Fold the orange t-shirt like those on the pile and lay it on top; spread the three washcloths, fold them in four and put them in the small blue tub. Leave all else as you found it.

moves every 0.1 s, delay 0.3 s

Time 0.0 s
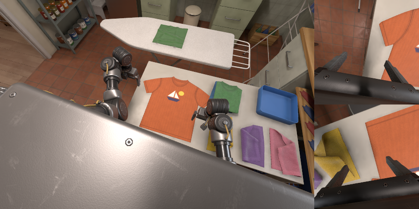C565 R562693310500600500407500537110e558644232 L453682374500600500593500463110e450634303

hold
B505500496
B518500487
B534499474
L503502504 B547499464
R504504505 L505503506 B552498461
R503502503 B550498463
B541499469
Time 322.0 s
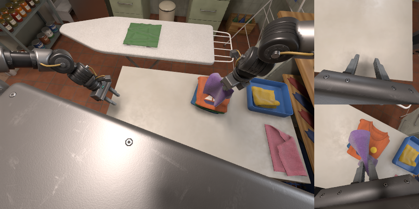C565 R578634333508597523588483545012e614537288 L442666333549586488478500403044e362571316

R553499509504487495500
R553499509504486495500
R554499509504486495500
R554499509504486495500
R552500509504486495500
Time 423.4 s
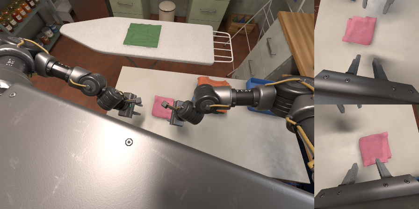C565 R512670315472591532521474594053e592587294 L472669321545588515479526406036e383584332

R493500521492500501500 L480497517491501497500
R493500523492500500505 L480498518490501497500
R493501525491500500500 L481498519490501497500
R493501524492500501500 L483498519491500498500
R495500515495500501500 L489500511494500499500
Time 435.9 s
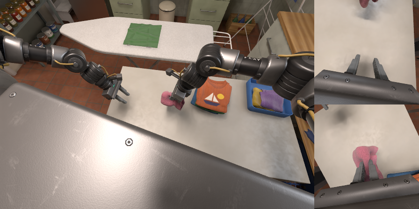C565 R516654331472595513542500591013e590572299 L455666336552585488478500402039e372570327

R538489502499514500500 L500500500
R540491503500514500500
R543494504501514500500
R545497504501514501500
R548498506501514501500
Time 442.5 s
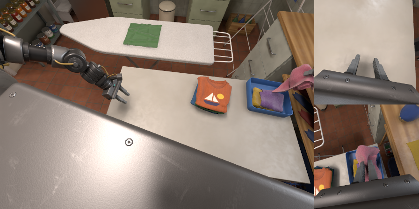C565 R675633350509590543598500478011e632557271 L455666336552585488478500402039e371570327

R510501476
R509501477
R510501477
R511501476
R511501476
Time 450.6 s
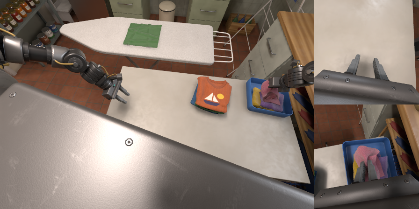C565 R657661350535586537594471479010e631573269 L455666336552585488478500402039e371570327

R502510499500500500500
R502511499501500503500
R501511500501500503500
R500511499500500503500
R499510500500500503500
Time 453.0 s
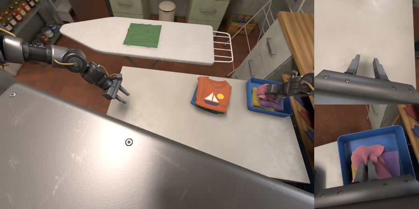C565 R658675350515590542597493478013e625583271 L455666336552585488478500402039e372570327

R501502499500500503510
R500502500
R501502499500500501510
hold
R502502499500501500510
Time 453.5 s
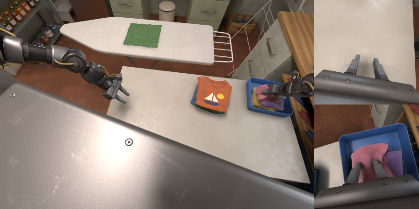C565 R657675350510590543598500479042e624584272 L455666336552585488478500402039e372570327

R501503499
R501503499
hold
hold
hold
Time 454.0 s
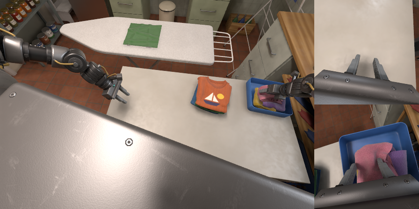C565 R657676350509590543598501478062e624584272 L455666336552585488478500402039e372570327

hold
R501498499499500500503
R501492498499500500505
R501488498
R501486498
R500485497500500500500
R500483497
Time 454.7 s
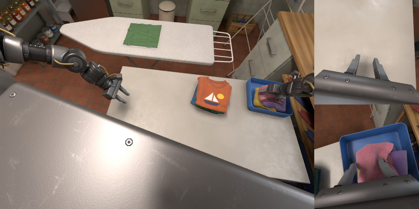C565 R657675350509590543598500478066e625583271 L455666336552585488478500402039e372570327

R500481497
R499480497
R499478497
R499479497
R500486498
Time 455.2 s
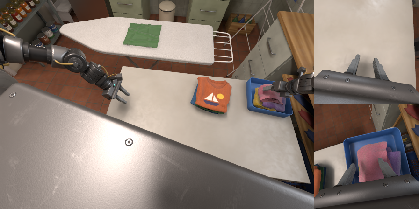C565 R657667349509590543598500478067e631578266 L455666336552585488478500402039e371570327

R500494499
hold
hold
hold
hold
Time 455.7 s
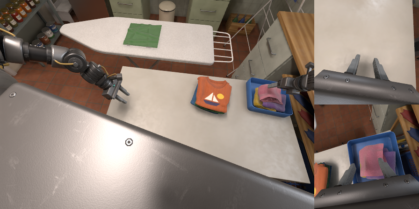C565 R657658347509590543598500478067e635573262 L455666336552585488478500402039e371570327

R500500498501500500508
R500502488504500499500
R500504478508500498515e522502458
R501505471511500498500
R500505470512500498509
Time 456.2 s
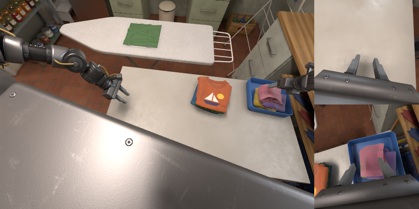C565 R657658347509589544598500478067e636573262 L455666336552585488478500402039e372570327

R499506471512500498500
R498507473512500498503
R499509474512500498500
R499511473512499497503
R499513473513499497500
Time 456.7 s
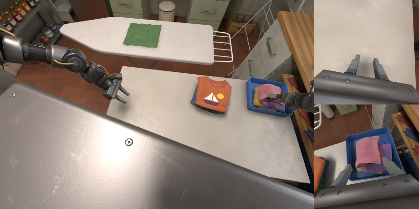C565 R657661333513579560598500478093e645575239 L455666336552585488478500402039e371570327

R498515472513500497504
R498517473513500498500
R498517476512500498500
R499511485508500498500
R500503495504500499500
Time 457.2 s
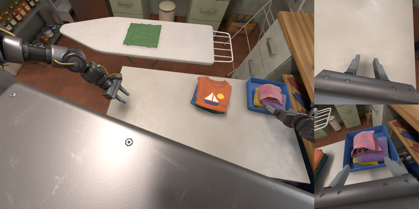C565 R656668319517564575598500478100e647581220 L455666336552585488478500402039e371570327

hold
R500500501
hold
R501500501501502503494
R502499502503506509500
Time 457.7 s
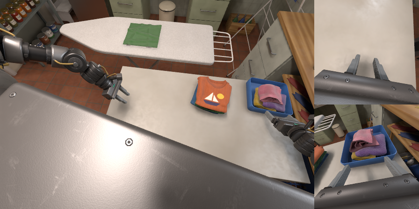C565 R655671314518556581598500479100e645586214 L455666336552585488478500402039e371570327

R502498504505509514490
R502498505505510516500
R502498505505510516494
R503498505506510515500
R503498505506510515494
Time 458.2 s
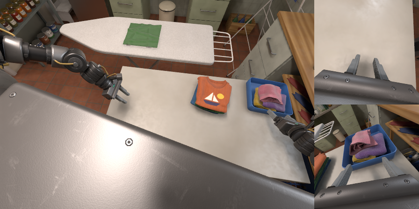C565 R656671315517554582594515470089e645587214 L455666336552585488478500402039e371570327

R503498505506510515500
R503497505506510515494
R503497505506510516500
R503498505505510516494
R503498505505510516500e498503504
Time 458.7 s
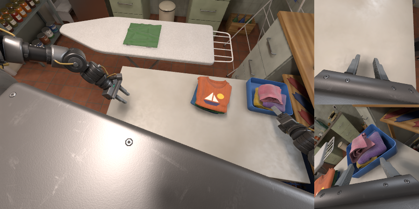C565 R658670318518550585580543458071e644590214 L455666336552585488478500402039e371570327

R503498505505510515493
R503498505506510515500
R503499505506510515495
R503498504506510515500
R503497505505510515493
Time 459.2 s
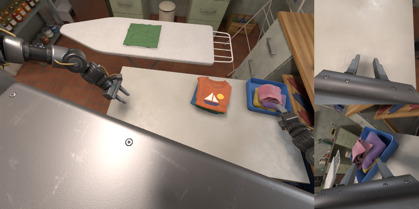C565 R659669320519547586555567451058e643592215 L455666336552585488478500402039e372570327

R502498505505510516500
R502498505506510516495
R503498505506510515500
R503498505505510515493
R503498505505510515500
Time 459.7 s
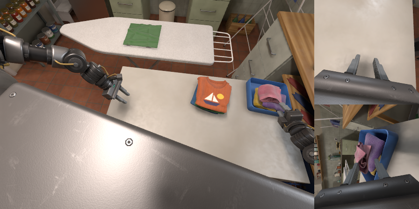C565 R661668323522544587525584451041e641595215 L455666336552585488478500402039e372570327

R503498505506510516495
R503498505506509516500
R503498505506509515493
R503498505505510515500
R502499504504508512500
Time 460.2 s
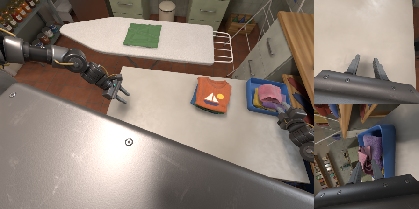C565 R662667325526542587492591459029e639599216 L455666336552585488478500402039e372570327

R501499502502504506500
hold
hold
hold
R501504503
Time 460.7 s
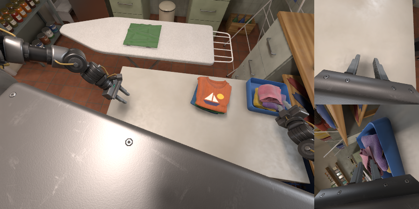C565 R663667327529541587471590467022e638601216 L455666336552585488478500402039e372570327

R503507508
R504509511
R504508513
R505507513
R504506514
R504504512
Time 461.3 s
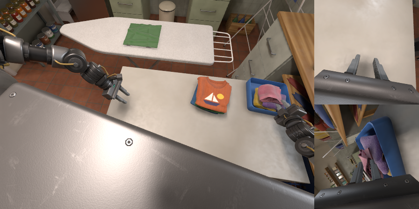C565 R665670330529541587471590467022e636603220 L455666336552585488478500402039e372570327

R503502510
R503501507
R502501505
hold
R500500501
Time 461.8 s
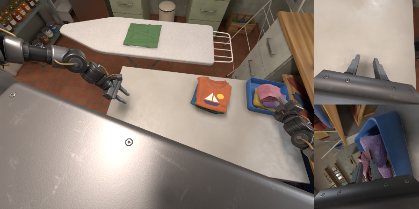C565 R667672337529541587471590467022e633606227 L455666336552585488478500402039e372570327

hold
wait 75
R503500499
R506500498
R506501499
R504501501
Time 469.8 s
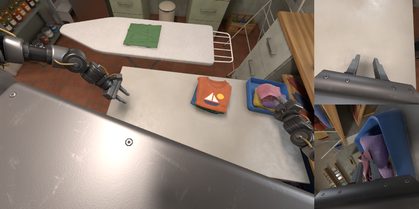C565 R667672338529541587471590467022e633606229 L455666336552585488478500402039e372570327

R502502504
R502502506
R502503509
R503503510
R501503507
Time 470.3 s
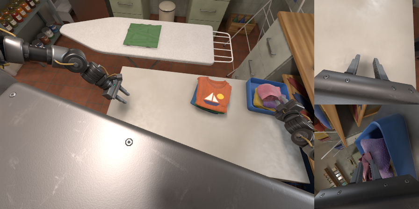C565 R670673339529541587471590467022e632607231 L455666336552585488478500402039e372570327

hold
hold
hold
hold
R501500502
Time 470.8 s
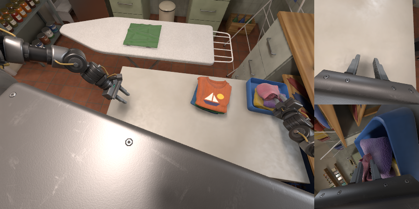C565 R670674341529541587471590467022e630608234 L455666336552585488478500402039e372570327

R501500505
R500500507
R500500507
R501500506
R501500506
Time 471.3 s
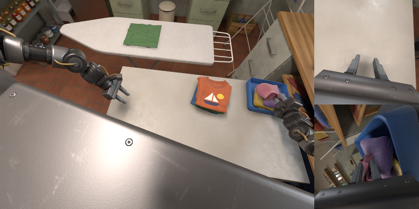C565 R670674343529541587471590467022e630608236 L455666336552585488478500402039e372570327

R500500504
R500500502
hold
hold
hold
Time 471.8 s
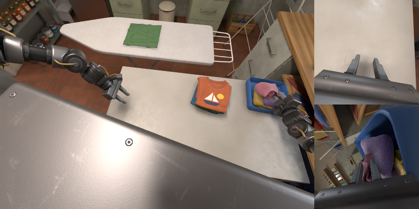C565 R671674345529541587471590467022e628608239 L455666336552585488478500402039e372570327

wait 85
R500497499496499500503
R499494498491499501504e516481496
R499493497488499501500
R499495497488498500500
R500497498487497500500
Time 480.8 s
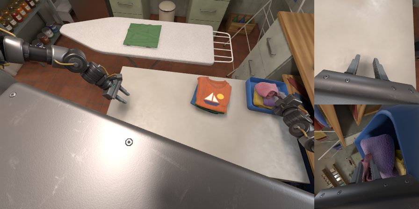C565 R671673345528544585471589464022e629607239 L455666336552585488478500402039e372570327

R500498500485497501504
R500497501484498501500
R500498501484498500500
R500499501484498500500
R500499502484498501503
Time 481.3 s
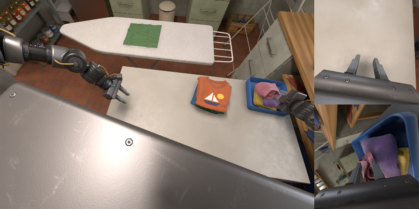C565 R671671344525563574472577443030e636597240 L455666336552585488478500402039e371570327

R499499503484498501500
R500498503484497501500
R500499504484497500500
R499501504484498501503
R496506503488499501500e463490552
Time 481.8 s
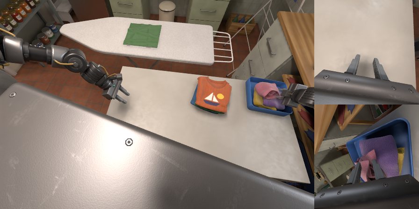C565 R670670345521581554474558423033e635589253 L455666336552585488478500402039e371570327

R497503502492499500500e468494538
R504497502494500499500e475498526
R506495503495500499500e478503519
R503497502494499500500e482509511
R499498501494499500500
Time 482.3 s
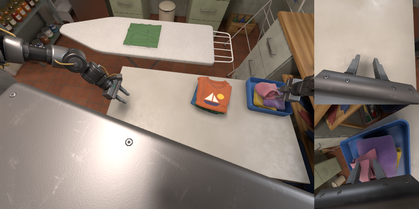C565 R670672346519591537476541412036e621583276 L455666335552585488478499402039e372570327

hold
hold
hold
hold
hold
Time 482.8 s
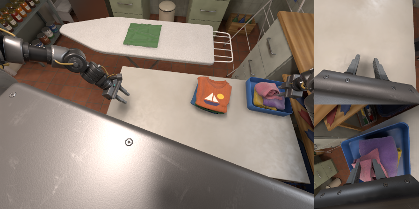C565 R671670348519594530477534409036e613585282 L455666336552585488478500402039e372570327

hold
hold
R502508495504500500500e513494492
R501508495507499499500e528486483
R500504497508498497500e535487475
R499500501508498497497e530492472
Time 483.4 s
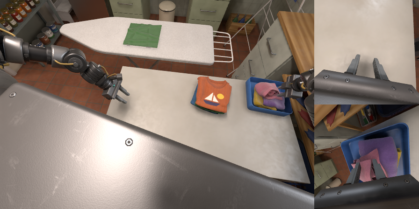C565 R671670348519593530476534409036e613585282 L455666336552585488478500402039e372570327

R500501501509499497496
R501502503510499497507
R502502505510499498500
R503503506510499498500
R502502505
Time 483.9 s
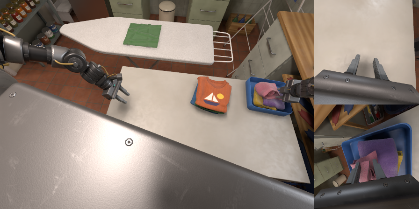C565 R671673347522588543480547414032e627581270 L455666336552585488478500402039e371570327

R501501502503500499500
hold
hold
hold
hold
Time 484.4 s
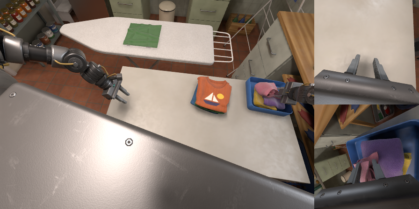C565 R672673349525581554483558421033e630583264 L455666336552585488478500402039e371570327

hold
hold
hold
R500500500500500500496
hold
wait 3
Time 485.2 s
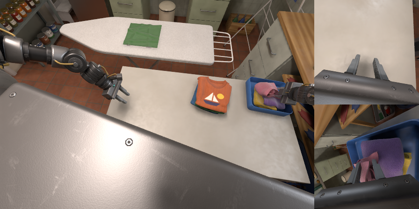C565 R672673349525581554483558421032e630583264 L455666336552585488478500402039e372570327

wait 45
R500500500500500500495
hold
hold
hold
R500500500500500500495
hold
hold
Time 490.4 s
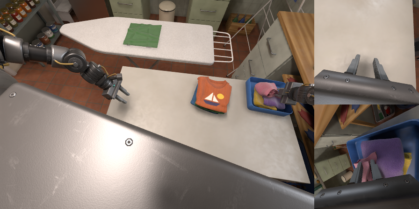C565 R672673349525581554483558421024e630583264 L455666336552585488478500402039e371570327

hold
R500500500500500500495
hold
hold
hold
R500500500500500500493
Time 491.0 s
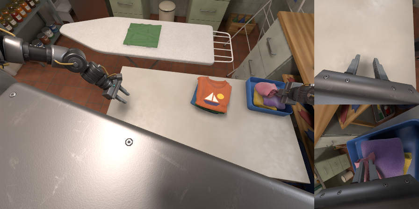C565 R672673349525581554483558421014e630583264 L455666336552585488478500402039e371570327

R500500500500500500493
hold
hold
hold
hold
hold
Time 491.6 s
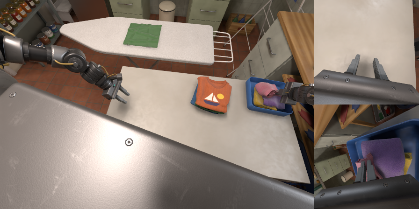C565 R672673349525581554483558421005e630583264 L455666336552585488478500402039e371570327

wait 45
R499493500
R498485500
R498479499
R496477499
R495474499
R493471500
R492468499
R490464500
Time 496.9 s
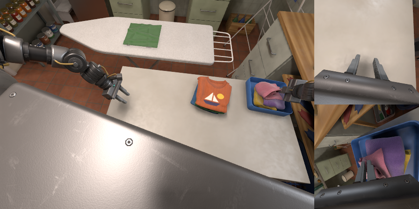C565 R671666349525581554483558421005e635578261 L455666336552585488478500402039e371570327

R488460499e511472490
R488461499
R492474499
hold
hold
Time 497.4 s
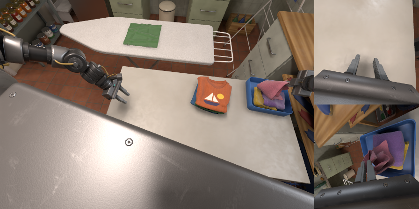C565 R666649348525580554483558421005e641566255 L455666336552585488478500402039e371570327

R500501501
hold
hold
hold
hold
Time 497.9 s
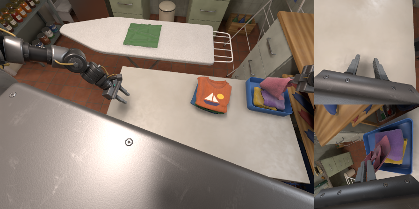C565 R664643348525581554483558421005e642562253 L455666336552585488478500402039e371570327

hold
hold
hold
R499478499502500500500
R499457498505500499500
R498445496506499498500
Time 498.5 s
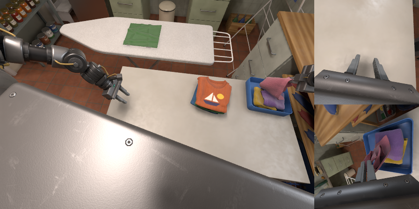C565 R664643348525581554483558421005e642562254 L455666336552585488478500402039e371570327

R497449494505499498500
R496451494505499499500e508477481
R495455493505499499500
R494458492505500499500
R493459490505500499500
